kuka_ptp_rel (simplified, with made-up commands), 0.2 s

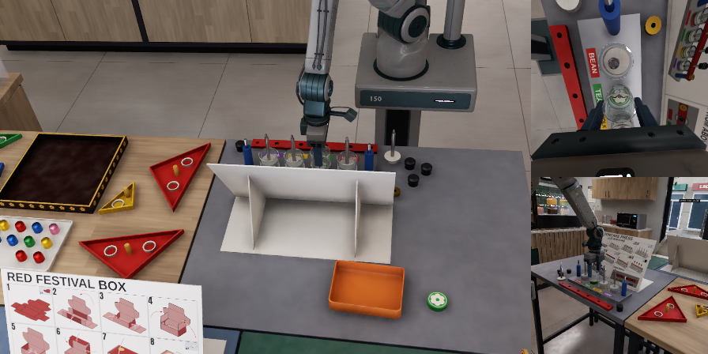R joints 47 31 25 118 -21 36 -99, 454 -198 75, 0 1 -100, 100 1 0, 52. Torso joints 527. Base. Camera 1676 6 1202, -69 -21 -69, -19 98 -10

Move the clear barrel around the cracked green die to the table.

PTP_REL {A1 2.24, A2 -4.14, A3 2.57, A4 -1.13, A5 3.11, A6 5.07, A7 -2.62}
GRIP(42.3)
